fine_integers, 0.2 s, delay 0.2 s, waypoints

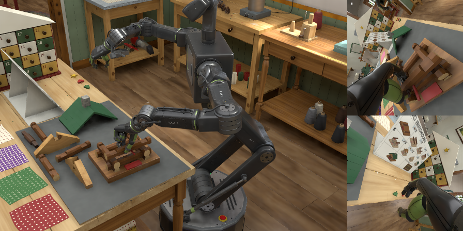R 530 -258 188, -4 -40 -92, 100 -8 -1, 35, tips 15 22 124, 23 72 125, 7 72 126, -10 40 66, -22 39 59. L 419 367 111, 31 18 -93, -47 88 1, 20, tips 15 -30 124, 23 -65 125, 7 -65 125, -10 -43 56, -22 -42 51. Base. Camera 363 1599 1049, -10 -84 -54, -99 11 0
52973,-25779,18778,20770,19268,-4405,3545,1451,2174,12420,2343,7216,12525,664,7222,12577,-972,4027,6582,-2153,3932,5939,41858,36710,11124,-6695,27070,1441,2028,1496,-2991,12393,2342,-6517,12530,709,-6522,12481,-1017,-4347,5560,-2229,-4214,5055,0,0,0

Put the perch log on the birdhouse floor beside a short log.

53029,-25748,18746,20678,19250,-4298,3593,1441,2083,12430,2398,7267,12533,666,7203,12571,-980,4048,6508,-2136,3958,5838,41957,36679,9276,-6734,27097,1514,602,1798,-5439,11446,2161,-5166,12116,614,-5247,11985,-1028,-4371,5552,-2192,-4215,5047,-19,17,9
